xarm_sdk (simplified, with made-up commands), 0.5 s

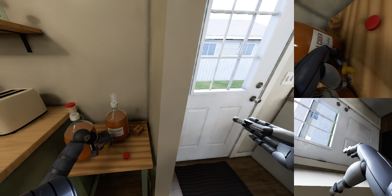R 490 -59 1131, 53 85 1, 80 -49 -33, 96, tips 15 -12 123, 21 106 124, 4 106 125, -13 107 122, -28 104 102. L 352 536 757, 5 29 -96, -98 18 0, 43, tips 14 -18 124, 24 -76 125, 6 -76 125, -10 -41 66, -22 -39 60. Base. Camera 126 52 1316, 75 51 -42, 56 -83 0
right.set_servo_cartesian([490.3, -59.4, 1131.1, -88.8, -70.5, -32.8])
right.set_gripper_position(850)
right.move_thumb(14.9, -12.0, 123.1)
right.move_index(21.1, 105.6, 124.2)
right.move_middle(3.9, 106.3, 125.3)
right.move_ring(-12.6, 106.7, 121.6)
right.move_little(-28.2, 104.4, 102.2)
left.set_servo_cartesian([351.6, 535.8, 757.2, 179.9, 16.9, -100.4])
left.set_gripper_position(383)
left.move_thumb(14.5, -17.7, 124.2)
left.move_index(24.0, -76.1, 125.2)
left.move_middle(5.8, -75.7, 125.4)
left.move_ring(-10.1, -40.7, 65.6)
left.move_little(-21.7, -38.9, 59.6)
base.move(0.0, 0.0, 0.0)

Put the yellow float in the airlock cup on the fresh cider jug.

left.set_servo_cartesian([351.7, 535.9, 757.0, 179.9, 16.9, -100.3])
left.set_gripper_position(290)
left.move_thumb(15.5, -22.7, 124.2)
left.move_index(24.0, -70.2, 125.2)
left.move_middle(6.8, -70.7, 125.4)
left.move_ring(-10.1, -40.8, 65.7)
left.move_little(-21.4, -38.8, 59.5)
